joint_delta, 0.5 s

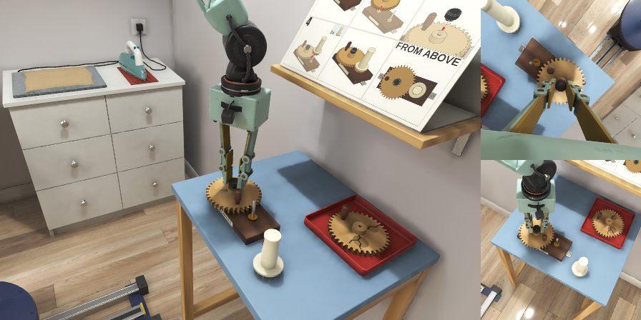R joints 23 55 90 0 35 126, 825 -339 92, 0 0 -100, -52 85 0, 29. Torso joints 224. Camera 448 -948 594, 46 71 -53, 86 -50 6

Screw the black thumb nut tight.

R500500500500501499515
